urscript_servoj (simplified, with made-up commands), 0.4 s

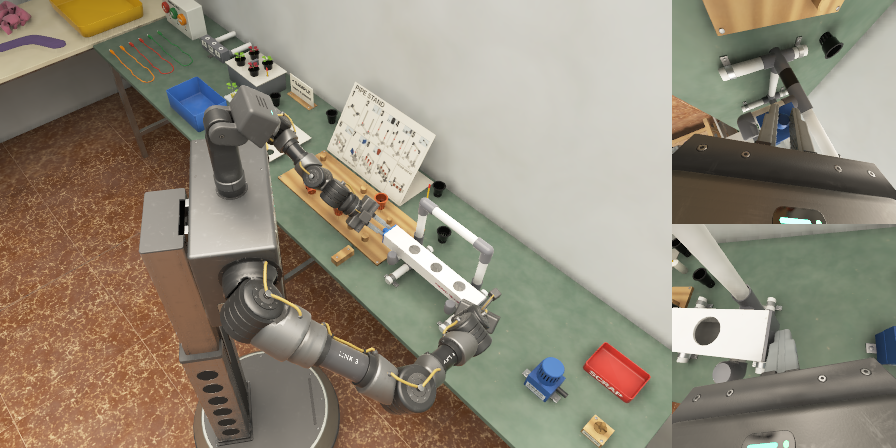R joints 55 24 -68 69 -37 -14 -121, 687 -92 922, 48 53 -70, 74 -67 0, 0. L joints 18 57 -65 119 8 -35 6, 476 248 921, 73 -36 -57, 68 43 59, 16. Torso joints 868. Base. Camera 149 -856 2294, 10 64 -76, 99 -15 0
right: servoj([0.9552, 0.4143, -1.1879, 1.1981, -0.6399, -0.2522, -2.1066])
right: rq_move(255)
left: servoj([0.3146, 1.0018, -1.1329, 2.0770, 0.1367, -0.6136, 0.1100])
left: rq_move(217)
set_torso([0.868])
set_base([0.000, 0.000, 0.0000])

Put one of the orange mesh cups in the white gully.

left: servoj([0.3143, 1.0028, -1.1322, 2.0768, 0.1375, -0.6110, 0.1109])
left: rq_move(161)
set_base([0.000, 0.000, 0.0002])
